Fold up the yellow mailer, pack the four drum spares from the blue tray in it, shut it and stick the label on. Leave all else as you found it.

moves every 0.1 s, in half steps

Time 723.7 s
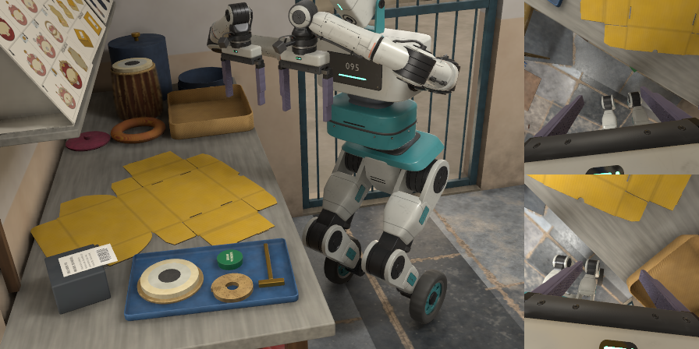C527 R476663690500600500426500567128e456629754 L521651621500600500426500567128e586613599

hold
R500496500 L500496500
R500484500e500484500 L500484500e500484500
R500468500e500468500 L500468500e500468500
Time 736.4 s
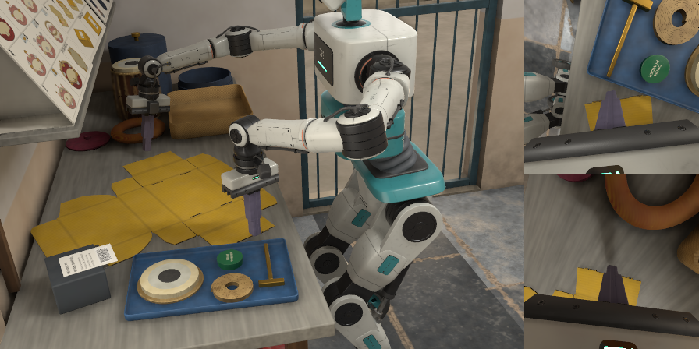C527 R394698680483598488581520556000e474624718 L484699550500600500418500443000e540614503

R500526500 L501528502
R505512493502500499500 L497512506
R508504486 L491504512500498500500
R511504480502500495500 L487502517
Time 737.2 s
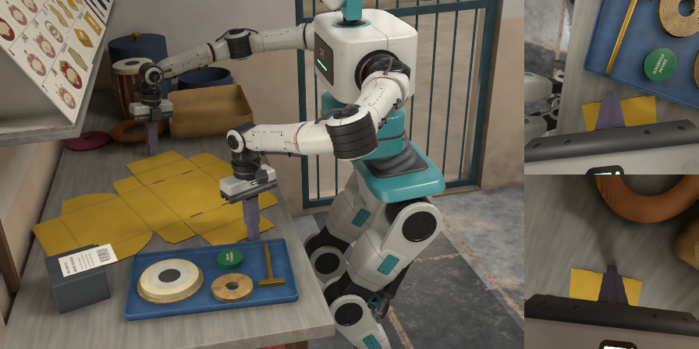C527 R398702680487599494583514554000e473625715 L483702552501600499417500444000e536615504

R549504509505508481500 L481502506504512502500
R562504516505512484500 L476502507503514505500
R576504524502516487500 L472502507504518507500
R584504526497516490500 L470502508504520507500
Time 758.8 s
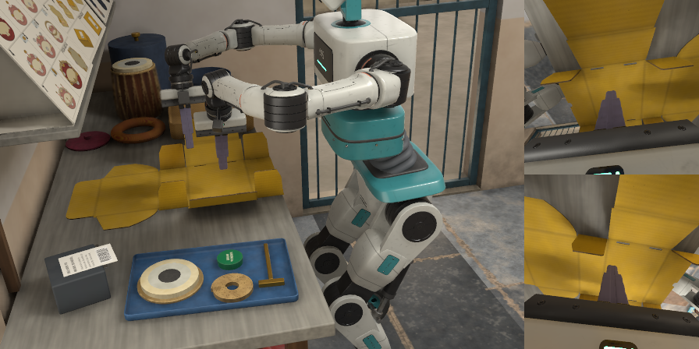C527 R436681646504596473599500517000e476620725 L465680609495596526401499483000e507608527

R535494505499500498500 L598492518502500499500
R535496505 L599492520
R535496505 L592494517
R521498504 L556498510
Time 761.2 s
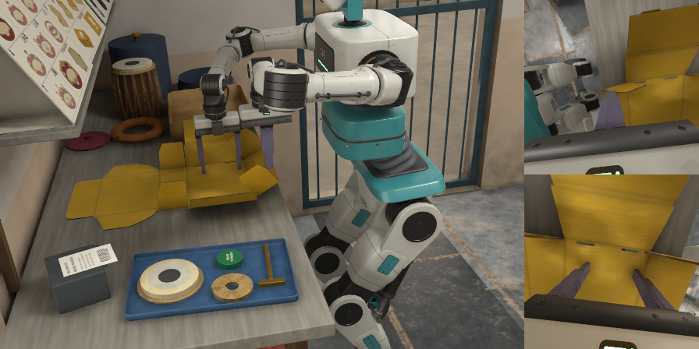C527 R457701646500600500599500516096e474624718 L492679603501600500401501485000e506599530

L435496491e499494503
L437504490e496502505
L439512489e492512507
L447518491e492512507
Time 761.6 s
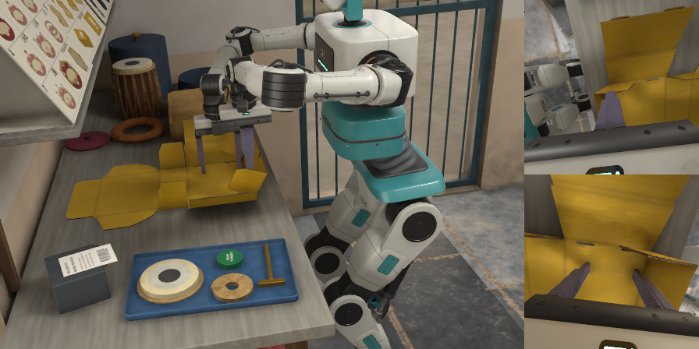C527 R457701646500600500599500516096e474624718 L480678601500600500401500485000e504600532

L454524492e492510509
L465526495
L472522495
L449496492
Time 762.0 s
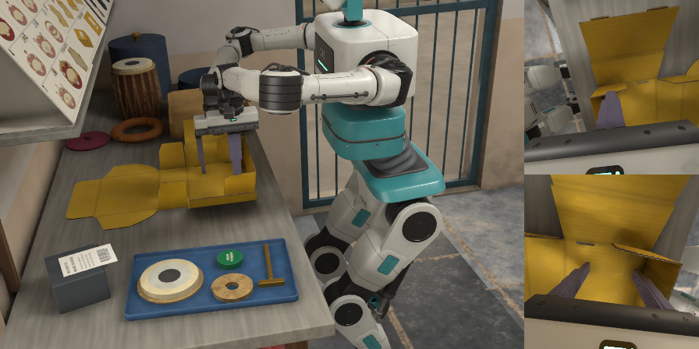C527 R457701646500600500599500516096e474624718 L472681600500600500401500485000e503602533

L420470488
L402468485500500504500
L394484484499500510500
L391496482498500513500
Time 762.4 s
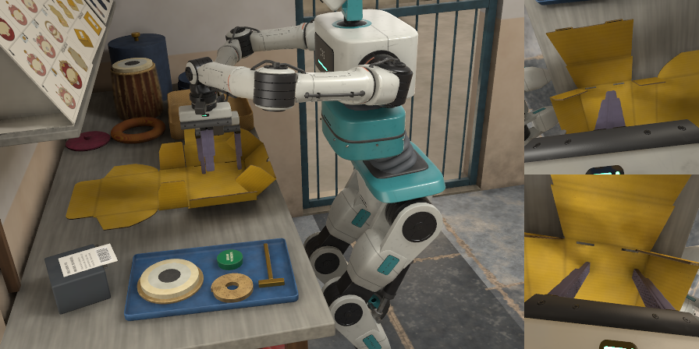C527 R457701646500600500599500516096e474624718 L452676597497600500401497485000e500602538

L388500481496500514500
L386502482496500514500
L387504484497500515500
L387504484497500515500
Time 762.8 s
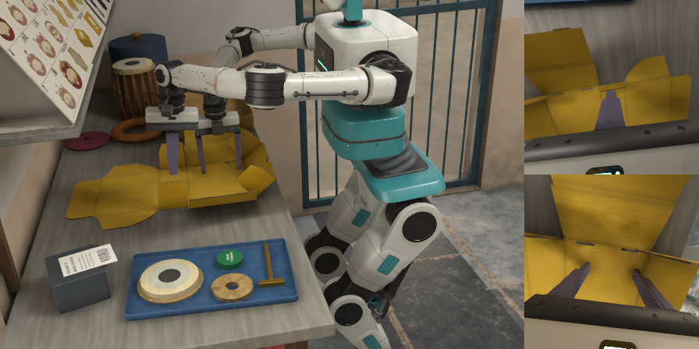C527 R457701646500600500599500516096e474624718 L428675593488599498402487485000e495604548

L394504484498500513500
L432504490499500510500
hold
hold
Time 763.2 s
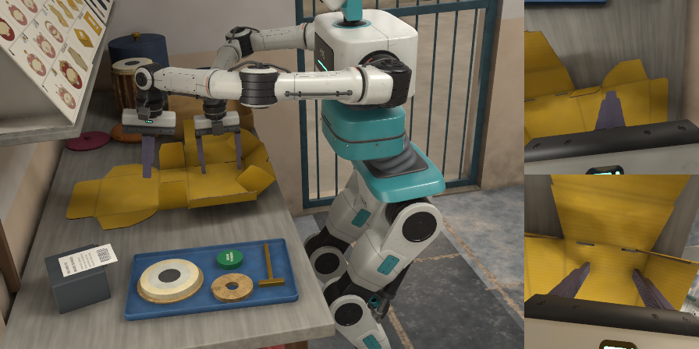C527 R457701646500600500599500516096e474624718 L414675591481598497403481485000e492607556

hold
hold
hold
L496506500
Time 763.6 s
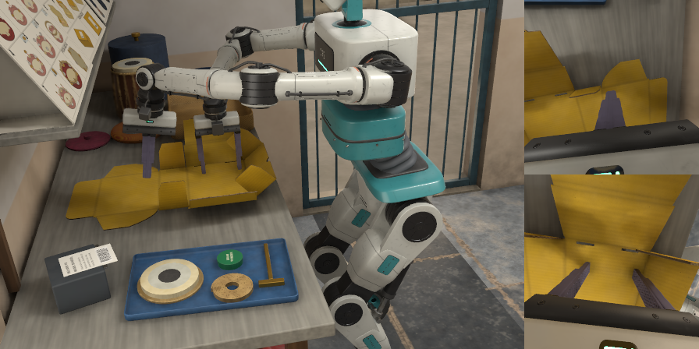C527 R457701646500600500599500516096e474624718 L414675591481598497403480485000e492607556

L493508499
hold
hold
L496508500
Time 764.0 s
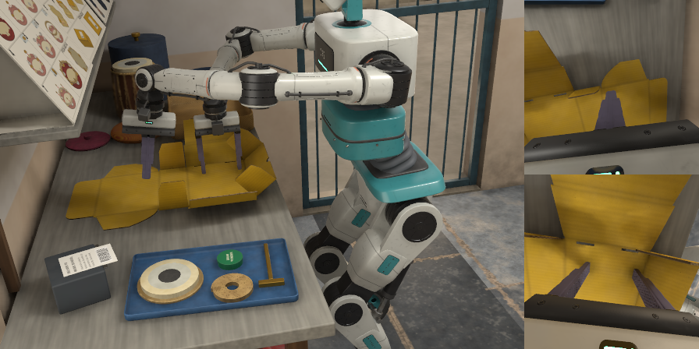C527 R457701646500600500599500516096e474624718 L413676591481598497403480485000e492607557

L496530500
L497552499
L498562501
L498558501
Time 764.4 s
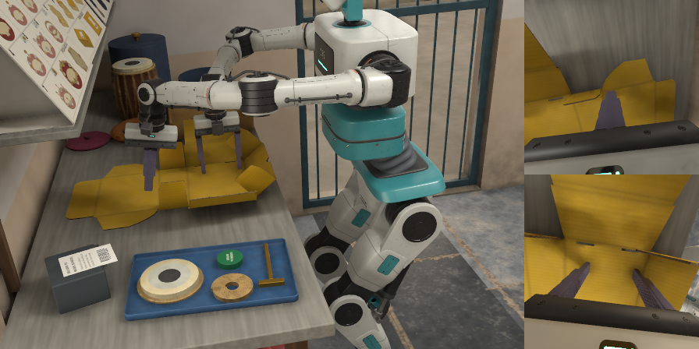C527 R457701646500600500599500516096e474624718 L413686591481598497403481485000e491612557

L506534503
L518508504
L524486502
L524474502e511468475
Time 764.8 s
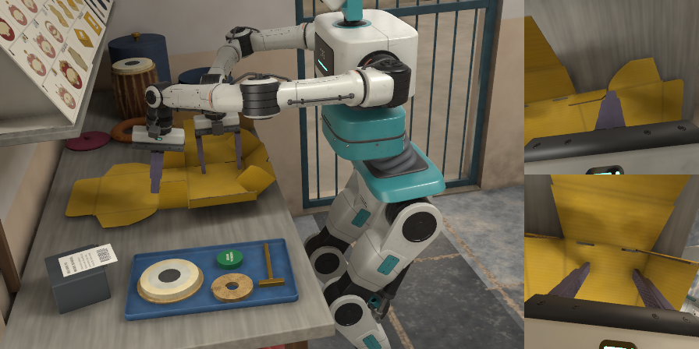C527 R457701646500600500599500516096e474624719 L417687592480598497403480485000e492612553

L531470506e511468475
L539470508
L548474507
L553480509
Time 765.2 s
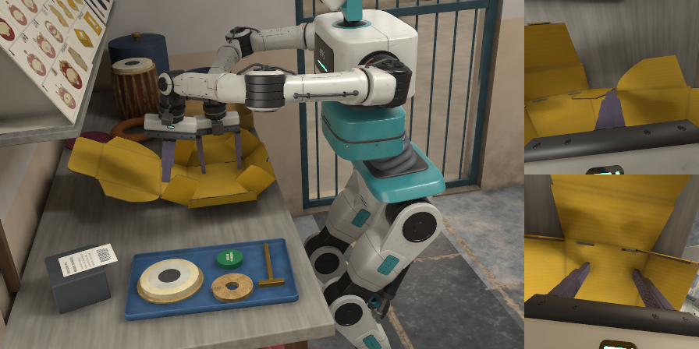C527 R457701646500600500599500516096e474624719 L427679593479598497403479485000e495605546

L556488510
L557496511
L556506510
L553514509
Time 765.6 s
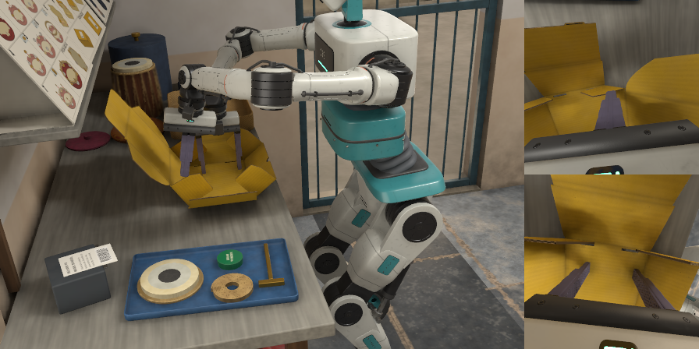C527 R457701646500600500599500516096e474624719 L439678595479598497403479485000e499602540

L548520507
L541526507
L532534505
L525540504
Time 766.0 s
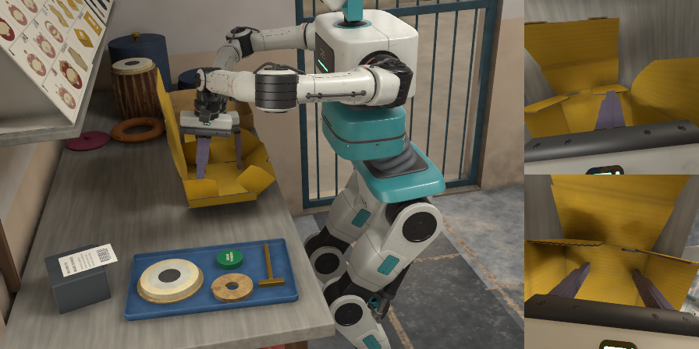C527 R457701646500600500599500516096e474624718 L449681597480598497403480485000e501602536

L510534501
L497526499
hold
hold
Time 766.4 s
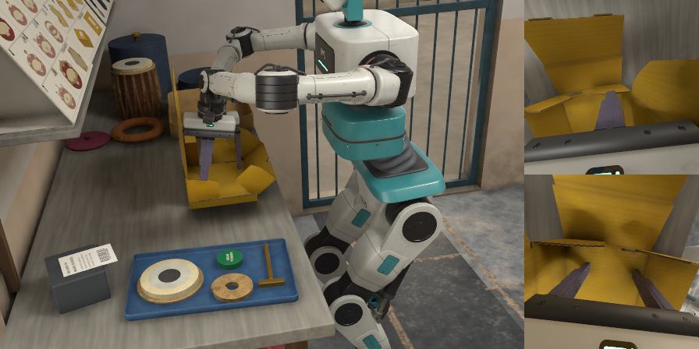C527 R457701646500600500599500516096e474624718 L450682597480598497403480485000e501603536

hold
R501490502
R504450502
R516422507
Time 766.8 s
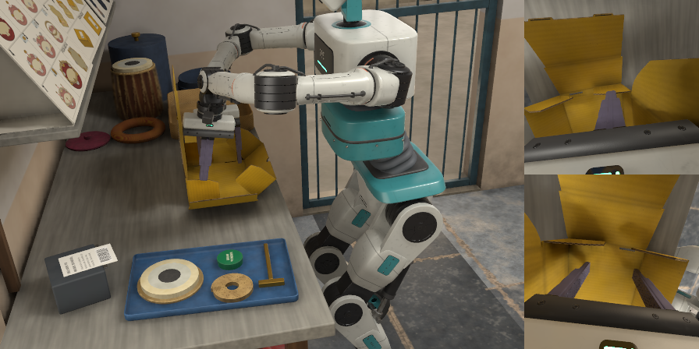C527 R458694646500600500599500516096e474622719 L450682597481598497403480485000e501603536

R538426518 L495524498
R553438528
R559448535
R540466553
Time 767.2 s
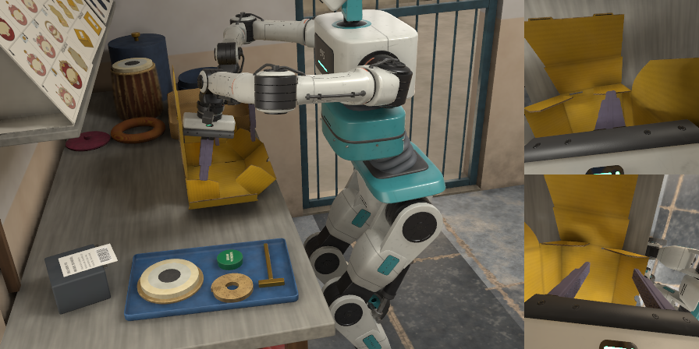C527 R470680653499600499599501516096e477615727 L450682597481598497403480485000e501603536

R510484566
R481496543
R459502509e501492502 L495524496
R445504492
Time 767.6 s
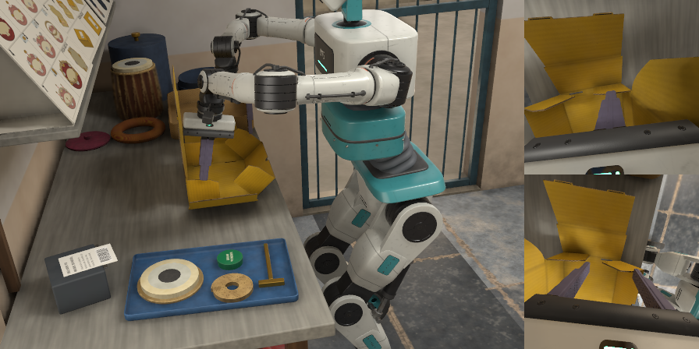C527 R465679661501600499599500516097e481614735 L450682597481598497403480485000e501603536

R439506489
R434516489
R434526489
R452534493
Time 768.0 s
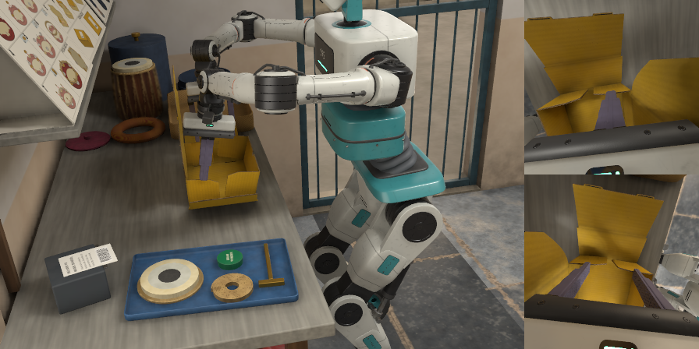C527 R452681658502600500599498516096e478614729 L450682597481598497403480485000e501603536

R474538494
R489538497
R500536500
R500536500
hold
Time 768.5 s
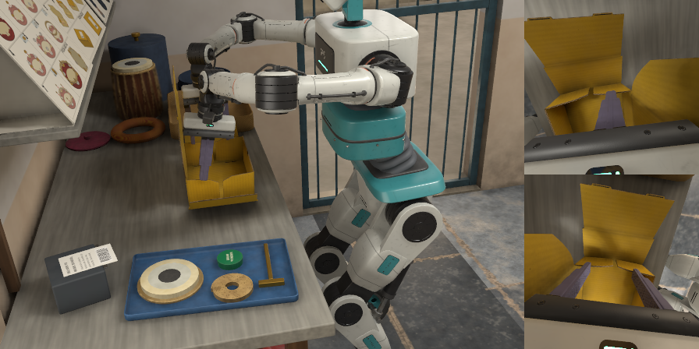C527 R449682658501600500599499516093e477615728 L450682597480598497403480485000e501603536

hold
L495480496501500497540
L499442489500500496540
L515434471501500490540e524464477
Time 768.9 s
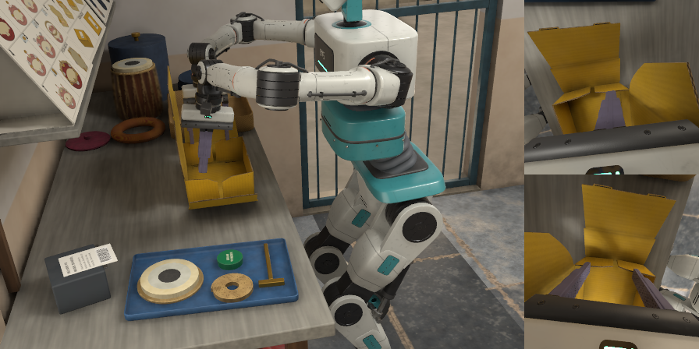C527 R449682658499600499599501516095e477615728 L451674595482598497403482485000e502600535

L537454444504500482540
R507536501 L547476425504500475540
L549488417504502475540
L539496411507508484526
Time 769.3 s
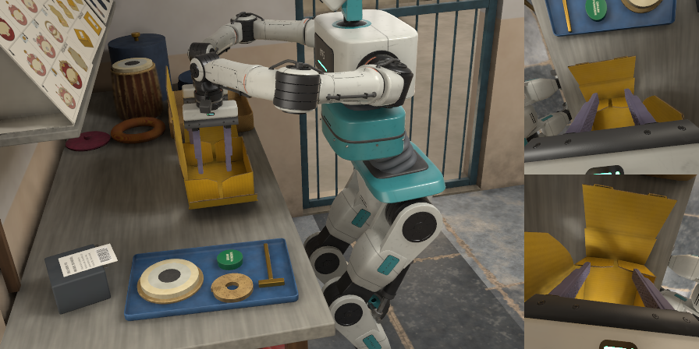C527 R449682658498600499599502516095e477615728 L461668578498600501401498486066e511598524

L527504406509516495500
L522510405510518501500
L518516409511518503500
L512536431516518505500
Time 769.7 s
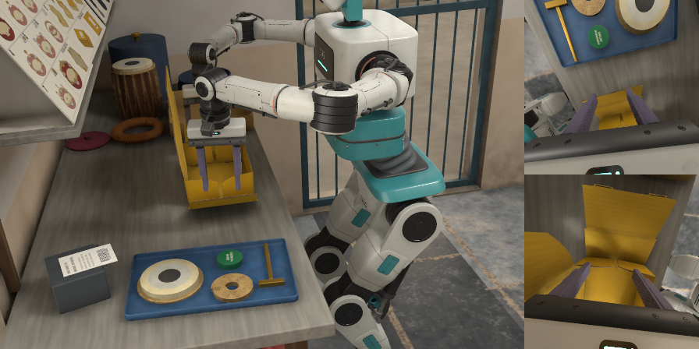C527 R449682658498600499599502516095e477615728 L466671558497599511400497500066e528604510

L506560458524516505500e555538467
L501582481531514506500e546538476
L496588498533518509500
L495552515527536519500
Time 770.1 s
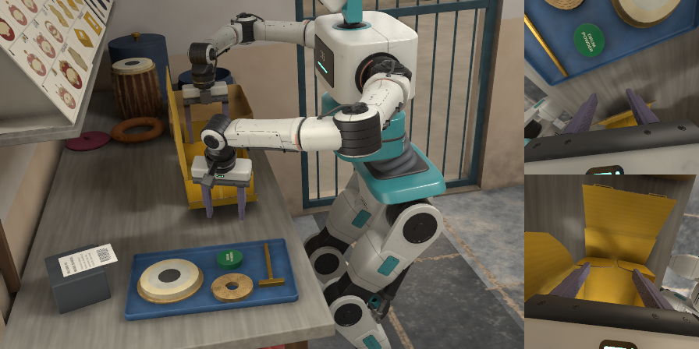C527 R449682658498600499599502516095e478616728 L467688555495594534401489514066e538613504

L491510528521556529500
L492492534517566534500
L492490534515566535500
L490490540517562538500
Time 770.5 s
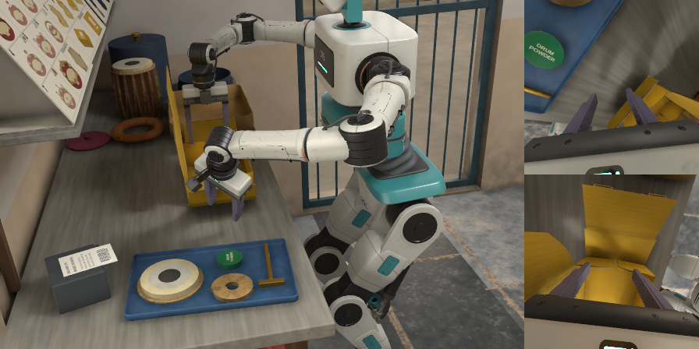C527 R449682658498600499599502516095e477616728 L466686563491586550425461554066e541618502

L489490545522558543500
L490488547524554546500
L490486552524552546500
L488482571522548543500e482516508
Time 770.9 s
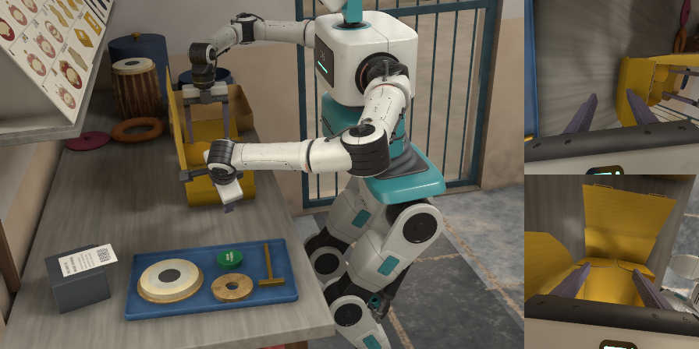C527 R449682658498600499599502516095e477616728 L464682574488571569470431566066e542623502

L482478591518538540500
L483482592512522525500
L485488587
L485494582496500500500
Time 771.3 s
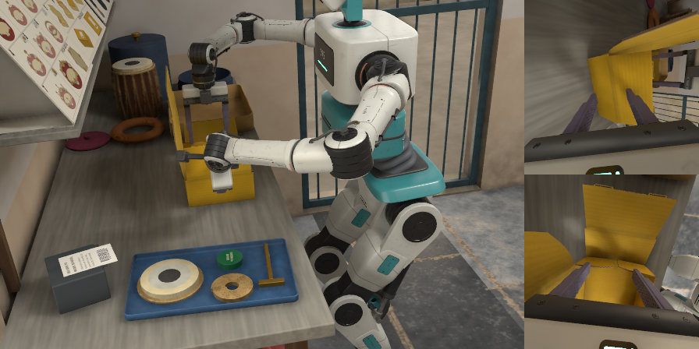C527 R449682658498600499599502516095e477615728 L461678594488564576490424564065e534625506

L485500575487500498500
L491512553469500494500e435458532
L494524531448500490500e419436548
L495530516433500487500
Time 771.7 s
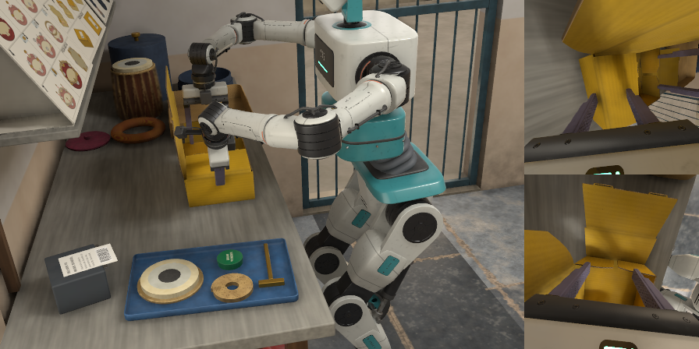C527 R449682657498600499599502516095e477616728 L460681604492584554487446583066e520617513

R507536505 L494536510429500488500
L495540503434500489500
L496542498441500490500
L498544488455500493500
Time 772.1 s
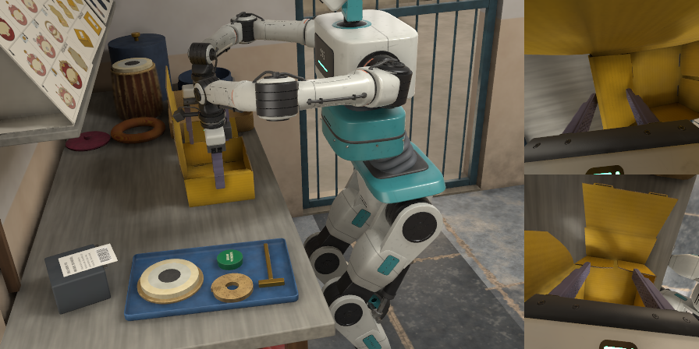C527 R449682657498600499599502516095e477615728 L459689605499600509485491598066e501606535

L500540479470500496500
L502538471
L502536471
L501524481
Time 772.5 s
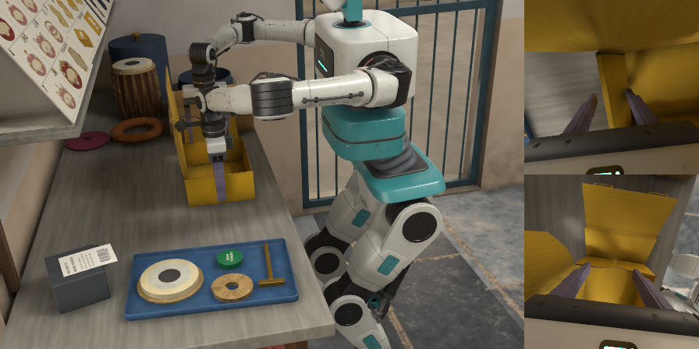C527 R449682657498600499599502516095e478615728 L460695600500600501485499599066e499607538

L498510492
L499504498497500499500
L497504499
hold
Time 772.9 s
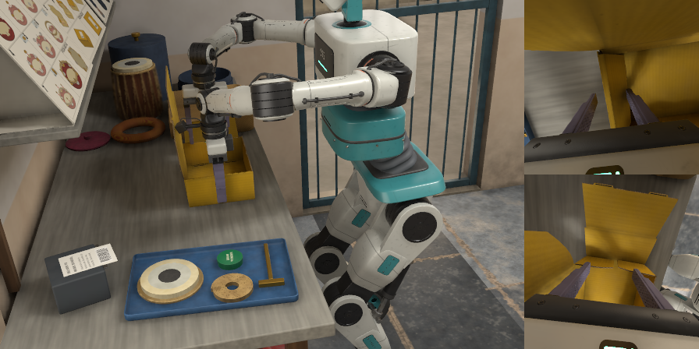C527 R449682657498600499599502516095e478615728 L460696599500600500485500599066e499607538

L497504499500500500460
L497502499500500500460
L497502499499500498460
hold
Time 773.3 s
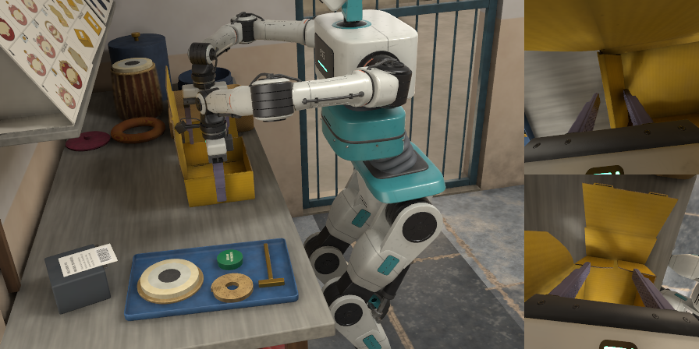C527 R449682658498600499599502516095e478615728 L460696599500600500485500599043e499608538

L497502499500500500460
L499502494497498499466
hold
L499504494497500499500
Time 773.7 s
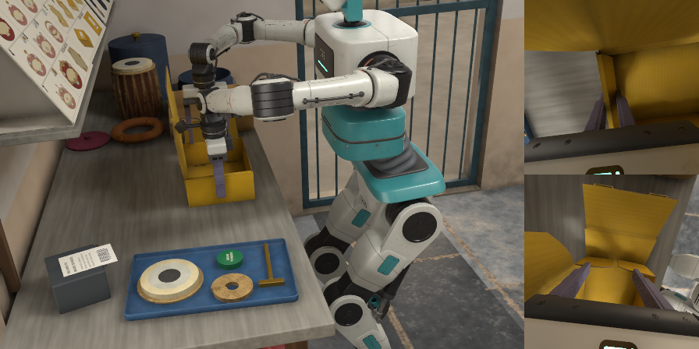C527 R449682657498600499599502516095e478615728 L460696599500600500484499599017e499607538

L498506497
L498516501
L498526505
L498536505e493510511
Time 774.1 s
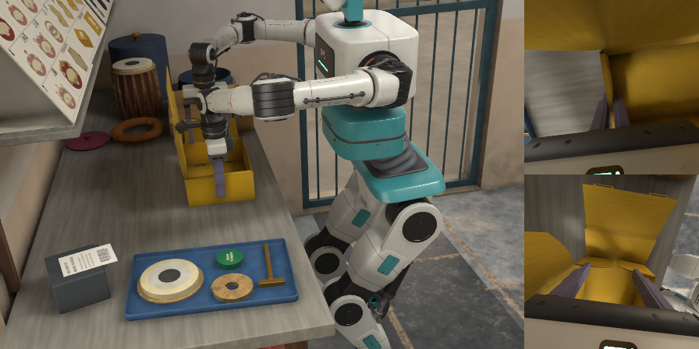C527 R449682657498600499599502516095e477615728 L460696598500600500485500599009e499607538

L498544505
L498546505
L498544505
L501540506
